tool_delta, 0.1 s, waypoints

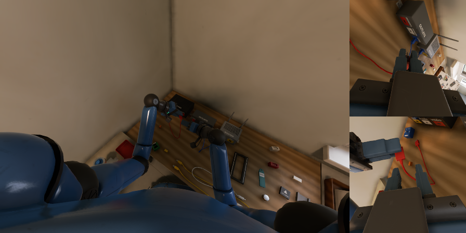R 65 592 379, -54 52 66, 76 64 12, 31. L 31 588 444, 65 73 19, 74 -67 3, 10. Base. Camera 789, 0 81 59, 100 0 0

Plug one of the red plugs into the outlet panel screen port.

R499500500499501501500 L489495514485491489490 B500500500
